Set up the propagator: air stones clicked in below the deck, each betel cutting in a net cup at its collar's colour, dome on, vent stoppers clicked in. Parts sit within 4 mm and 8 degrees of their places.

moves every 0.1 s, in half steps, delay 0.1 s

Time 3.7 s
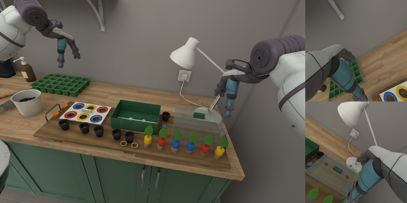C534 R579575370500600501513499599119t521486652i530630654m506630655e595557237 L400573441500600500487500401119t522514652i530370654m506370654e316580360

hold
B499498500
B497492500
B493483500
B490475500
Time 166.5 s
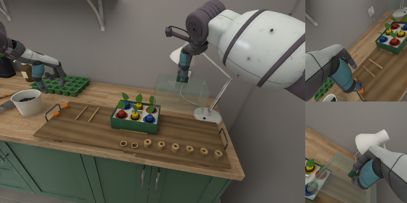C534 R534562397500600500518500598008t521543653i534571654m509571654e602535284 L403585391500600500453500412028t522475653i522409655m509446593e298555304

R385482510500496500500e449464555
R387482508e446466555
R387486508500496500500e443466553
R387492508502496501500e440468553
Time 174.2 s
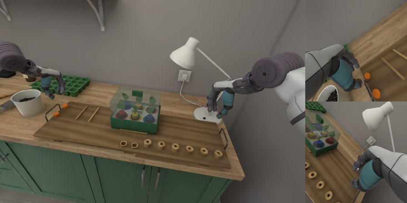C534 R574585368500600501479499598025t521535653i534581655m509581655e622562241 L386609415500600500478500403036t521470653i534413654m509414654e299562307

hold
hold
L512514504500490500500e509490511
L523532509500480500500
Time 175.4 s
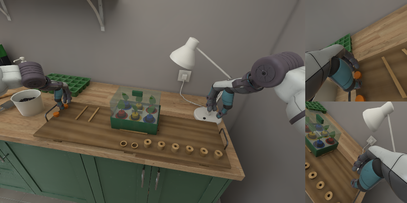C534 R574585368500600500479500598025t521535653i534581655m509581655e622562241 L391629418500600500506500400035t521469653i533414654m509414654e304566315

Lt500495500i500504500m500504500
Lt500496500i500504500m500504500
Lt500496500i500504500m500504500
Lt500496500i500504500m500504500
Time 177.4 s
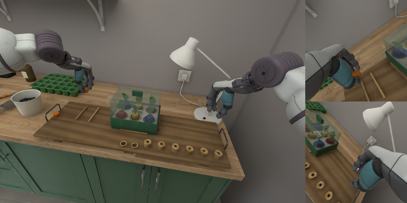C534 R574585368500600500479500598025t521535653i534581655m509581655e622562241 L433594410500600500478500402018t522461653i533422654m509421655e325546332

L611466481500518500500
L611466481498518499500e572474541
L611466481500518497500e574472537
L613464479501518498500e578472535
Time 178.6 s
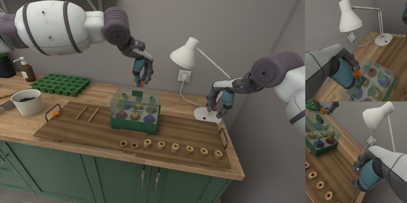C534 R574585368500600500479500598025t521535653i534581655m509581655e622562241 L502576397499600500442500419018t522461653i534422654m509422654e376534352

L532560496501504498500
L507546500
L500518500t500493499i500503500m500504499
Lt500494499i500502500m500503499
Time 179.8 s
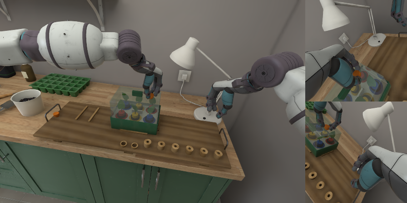C534 R574585368500600500479500598025t521535653i534581655m509581655e622562241 L508589396500600500439500421019t522461653i534422655m509422654e378540355

hold
L499502502t500501500i500499500m500499500
Li500498500m500499500
Lt500503500i500497500m500497500
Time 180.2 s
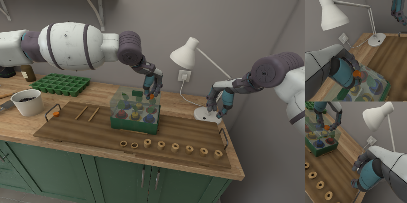C534 R574585368500600500479500598025t521535653i534581655m509581655e622562241 L508590396500600500439500421022t522463653i534421655m509420654e378540355

Lt500507500i500494500m500494500
hold
hold
hold
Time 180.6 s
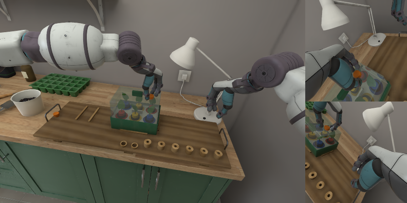C534 R574585368500600500479500598025t521535653i534581655m509581655e622562241 L508590396500600500439500421034t522469653i534415655m509415654e378540355

L500482500i500499500e505486496
L504466505e509478494
L520468524
L533488540
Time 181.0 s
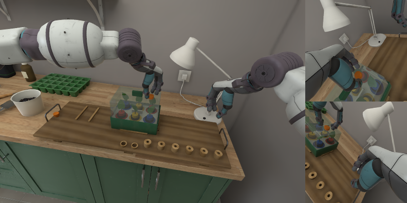C534 R574585368500600500479500598025t521535653i534581655m509581655e622562242 L509586397500600500439500421035t522470653i534414655m509414654e380538355

L527508534
L512516518
L499516504500500500500
L497518498
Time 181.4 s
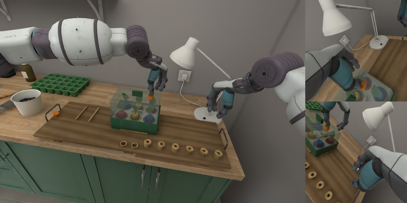C534 R574585368500600500479500598025t521535653i534581655m509581655e622562242 L514587403500600500439500421035t522470653i534414655m509414654e384540356

L498526499t499500500
L499534502
L500534503t498503501
L499530504e494506501
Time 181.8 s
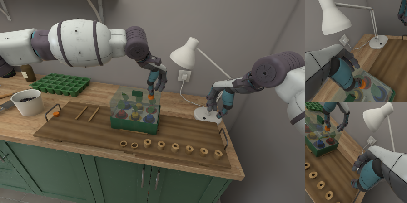C534 R573584367500600501479499598025t521535653i534581655m509581655e622562241 L513588402500600499439499421032t522467652i534414655m509414654e384541356

L499512504t499504501e497494498
L497492500t499505501
L482486480t499506501
L466486459t500503501
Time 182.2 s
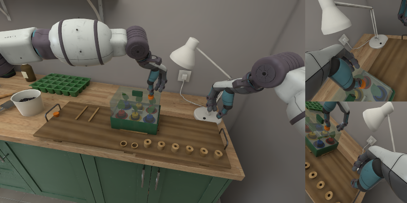C534 R574585368500600500479500598025t521535653i534581655m509581655e622562241 L513587402499600498439498421035t521470653i534414655m509414654e383539355

L469500464t501499500
L485516482t501496500i500502500m500502500
L501528498t500493499i500505500m500505500e499504502
L505528503t500494500i500505500
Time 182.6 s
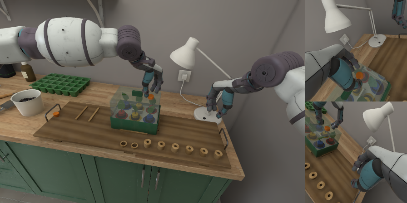C534 R573584367500600501479499598025t521535653i534581655m509581655e622562241 L508588396500600500439500421034t521469654i534415655m509415654e378539355

L503514502t500495500i500506500m500505500
Lt500496500i500506500m500505500
Lt500495500i500506500m500505500
Lt500495500i500506500m500505500
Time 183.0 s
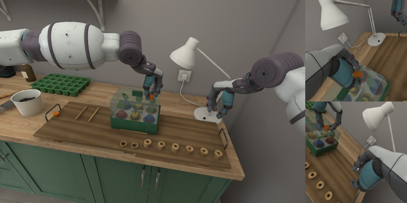C534 R574585368500600500479500598025t521535653i534581655m509581655e622562241 L508590396500600499439500421021t521464654i534423655m509422655e378540355

L502498501t500498499i499502499m500501499
L502494501t500494498i499504498m500503498
L500494500t501489497i499505498m500504498
Lt501488496
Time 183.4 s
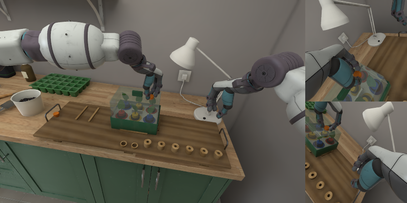C534 R574585368500600500479500598025t521535653i534581655m509581655e622562241 L509590397500600499439499421018t521463653i534424655m509423654e378539355

Lt501488496i499506498m500505498
Lt501488497i499507498
Lt501490498i499506499
L500502500t500496499i499502499m500502499
L500504500t500500499i500499500m500499500
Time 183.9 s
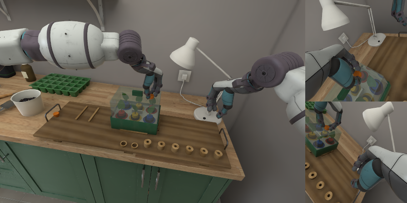C534 R574585368500600500479500598025t521535653i534581655m509581655e622562241 L509590396500600500439500421018t521462653i534424655m509423654e378539355

L500504500t500501500
Li500499500m500499500
Lt500501500i500499500m500499500
Lt500502500i500497500m500497500
Lt500506500i500492500m500493500
hold
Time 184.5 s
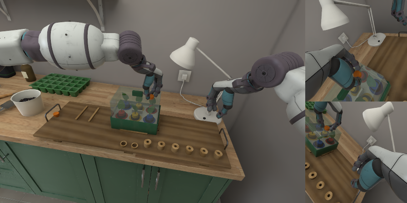C534 R574585368500600500479500598025t521535653i534581655m509581655e622562241 L508590396500600500439500421024t521465653i534421655m509420654e378540355

hold
hold
L500486500
L500472500i499500500
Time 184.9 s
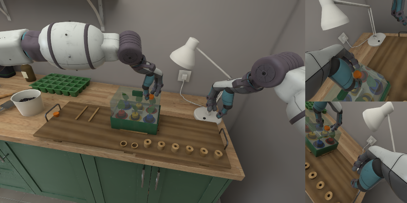C534 R574585368500600500479500598025t521535653i534581655m509581655e622562241 L508590396500600499439500421034t521469653i534415655m509415654e378539355

L500464500
L498468499
L498480499
L500492500
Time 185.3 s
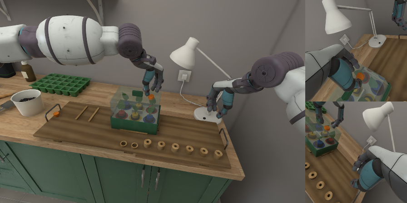C534 R574585368500600500479500598025t521535653i534581655m509581655e622562241 L508583396500600500439500421034t521470653i533414655m509415654e378537354

hold
hold
hold
Lt500505501i499493501m500504497
Lt500518503i497479503m498520483
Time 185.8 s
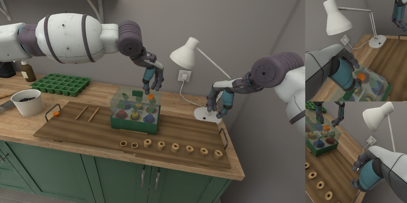C534 R574585368500600500479500598025t521535653i534581655m509581655e622562241 L508583396500600500439500421036t521471653i533413655m509416653e378537354

Lt500533501i493468501m498529463
Lt501536498i494466497m500522451
Lt501526496i493478495m501509461
Li494490497m501503482
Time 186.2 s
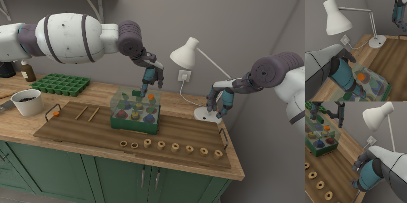C534 R574585368500600500479500598025t521535653i534581655m509581655e622562241 L508583396500600500439500421080t522509653i526373654m508445601e378537354

Lm501501493
Lm500500496
L498496499t500499500i500501500m500499497
L488474499t500495501i500503501e491482491
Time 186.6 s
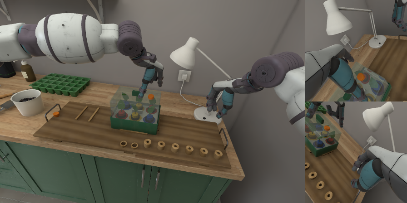C534 R574585368500600500479500598025t521535653i534581655m509581655e622562241 L508583396500600500439500421083t522513652i522374654m508446593e378537354

L471452499502498501500t500492501i500505501
L437458499502492504500t500491501i500507500
L404484498501488506500t500490500i500509500e426488477
L384510501501486506500t499490500i499509499e411498474
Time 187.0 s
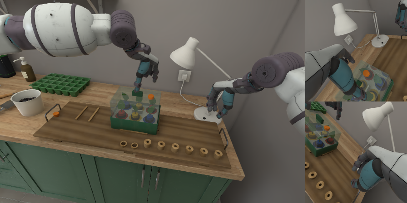C534 R574585368500600500479500598025t521535653i534581655m509581655e622562241 L497576396498600501442499418067t522502653i522384655m508445593e369533350

L381522502503486507500t499489500i499510500e408506471
L384534501501486508500t500489500i500510500e415512472
L388532502501486508500t500489500i500510500e417512468
L390532500501486508500t500489500i500510500e418516467
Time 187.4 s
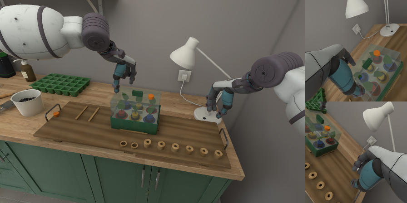C534 R574585368500600500479500598025t521535653i534581655m509581655e622562241 L472582397494600502451499413047t522488653i521397655m508445593e351535344

L388532499501486508500t500490500i501511500e416518463
L385530500503486507500t500491500i501511500e421516459
L384532501501486508500t500491500i501511500e422520457
L387532501501486508500t500491500i500505500e426520455
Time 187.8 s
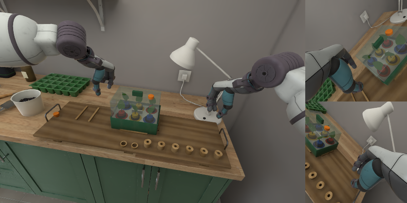C534 R574585368500600500479500598025t521535653i534581655m509581655e622562241 L449588397489599503460499408028t521476653i522410655m508446593e333539336

L388532502501486508500t500501500e427524454
L388530502503486507500t500498499i500506499m500500498e430526450
L387532501501486508500t500499500i500502500m501500500e431528449
L385532500501486508500t500499500i500501500m500500501e435528447
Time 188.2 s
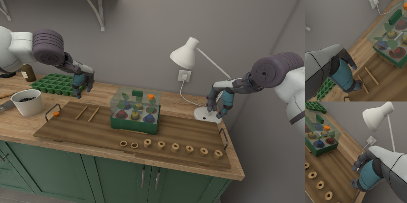C534 R574585368500600500479500598025t521535653i534581655m509581655e622562241 L425595397484599504469499405022t522473653i523415654m509446592e318545326

L387532501501486508500t500495500i500503500m500500499e436532445
L387532501503486507500t500498500i500499500m499500500e440534443
L388534499503486507500t500498500i500501500e444532441
L390538500504486508500i500498500m500500501
